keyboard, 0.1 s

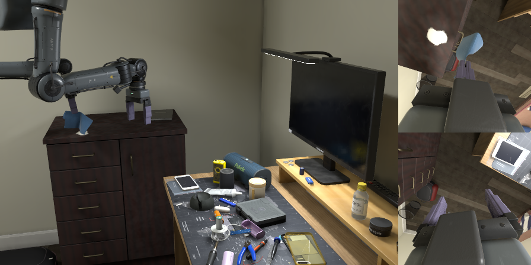R -249 402 1563, 0 100 0, 73 0 -68, 94. L -582 418 1794, 13 99 5, 41 0 -91, 2. Base. Camera 550, 0 28 96, 100 2 0

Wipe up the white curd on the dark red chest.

L> d3 f17 w6 x2
